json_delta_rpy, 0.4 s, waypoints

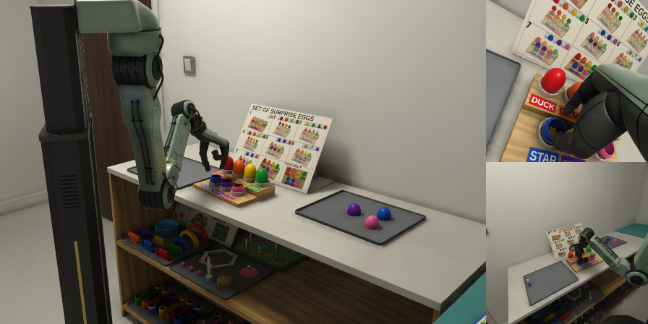R 351 362 853, 0 1 -100, 97 25 0, 20, tips 19 29 149, 20 86 150, 8 51 85, -13 48 76. Camera 45 -1455 1468, 21 93 -31, 97 -23 -1

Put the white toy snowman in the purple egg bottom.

{"arm": {"position": {"x": -51.5, "y": 134.2, "z": 1.6}, "rotation": {"roll": 0.4, "pitch": -1.6, "yaw": 9.5}, "thumb": {"thumb_x": 0.2, "thumb_y": -0.6, "thumb_z": 0.0}, "index": {"index_x": 0.1, "index_y": -1.7, "index_z": 0.0}, "middle": {"middle_x": -0.4, "middle_y": 0.7, "middle_z": 3.9}, "ring": {"ring_x": 0.0, "ring_y": 0.3, "ring_z": 3.7}}}
